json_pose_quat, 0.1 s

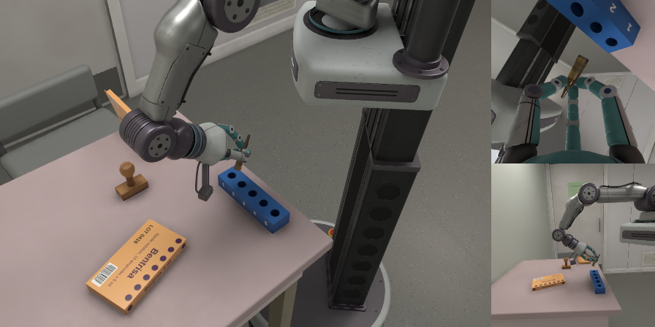R 242 192 1005, -55 -57 -61, 75 -66 -6, 9, tips 0 -16 123, 10 6 122, -6 3 124. Camera 184 796 1563, 5 -71 -70, -100 -8 0
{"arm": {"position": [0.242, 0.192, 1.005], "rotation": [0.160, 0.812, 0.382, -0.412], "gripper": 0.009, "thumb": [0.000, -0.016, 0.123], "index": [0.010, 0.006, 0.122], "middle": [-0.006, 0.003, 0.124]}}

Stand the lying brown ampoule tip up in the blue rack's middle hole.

{"arm": {"position": [0.220, 0.210, 0.987], "rotation": [0.220, 0.797, 0.368, -0.424], "gripper": 0.000, "thumb": [0.000, -0.010, 0.121], "index": [0.010, 0.005, 0.122], "middle": [-0.003, -0.001, 0.121]}}
